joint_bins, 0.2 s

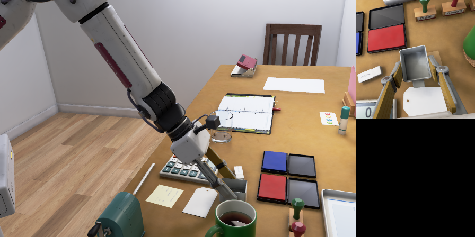R joints 19 47 106 60 -15 -41, 624 -273 49, 46 -40 -79, -66 -75 -1, 52. Camera 256 -791 519, 39 83 -41, 89 -45 -6

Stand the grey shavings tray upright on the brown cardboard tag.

128 132 127 121 127 135 85
